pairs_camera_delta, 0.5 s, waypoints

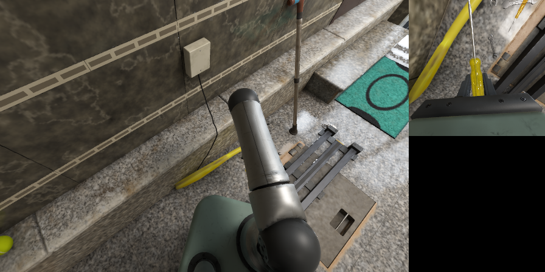R 259 154 1078, 0 50 87, 97 21 -11, 25. Base. Head 15 60. Camera 1219, 0 -50 -87

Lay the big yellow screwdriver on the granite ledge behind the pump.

position x=-5 y=-66 z=-108 rotation rx=-0.1 ry=-8.4 rz=-14.6 grip=-25 | base forward=+0 left=+0 turn_left=+0.0
